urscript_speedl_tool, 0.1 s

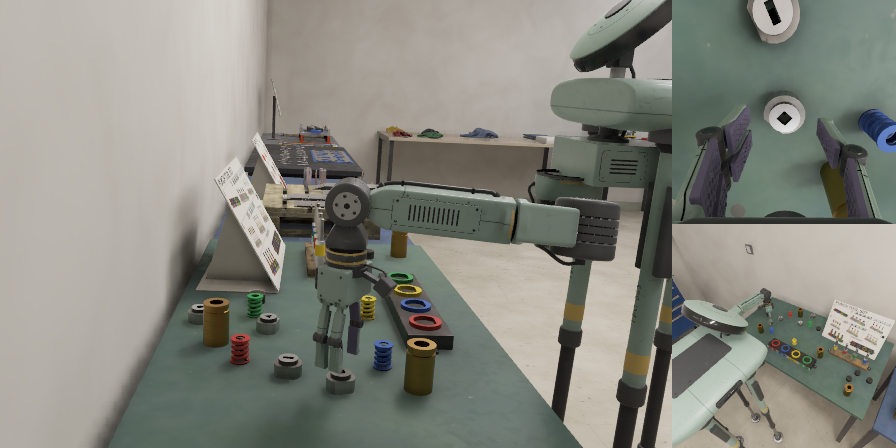R 30 419 928, 1 100 0, 53 0 85, 63. Base. Camera 485, 1 22 98, 100 -5 0

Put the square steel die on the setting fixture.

speedl(in_tool([0.001, -0.009, 0.101, 0.00, 0.00, 0.20]), a=5)
rq_move(121)
set_base([0.000, 0.000, 0.00])
